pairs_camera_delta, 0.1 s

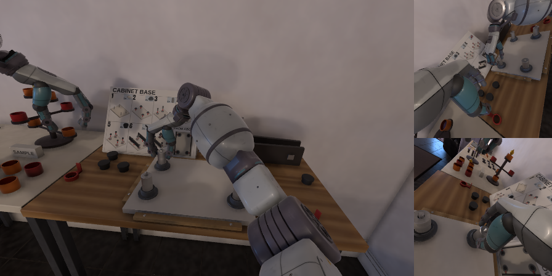R -172 57 697, -7 91 41, -93 -21 31, 34, tips 21 31 153, 33 85 155, 9 85 154. L -417 -45 554, -5 91 42, -70 27 -66, 52, tips 21 -22 154, 34 -94 155, 9 -94 154. Camera 436, 5 -90 -43

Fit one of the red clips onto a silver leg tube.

R: position x=+11 y=-33 z=-19 rotation rx=+0.4 ry=+1.4 rz=+0.6 grip=+1 thumb thumb_x=+0 thumb_y=+0 thumb_z=+0 index index_x=+0 index_y=+0 index_z=+0 middle middle_x=+0 middle_y=+0 middle_z=+0 | L: position x=+0 y=+0 z=+0 grip=-1 thumb thumb_x=+0 thumb_y=+0 thumb_z=+0 middle middle_x=+0 middle_y=+0 middle_z=+0
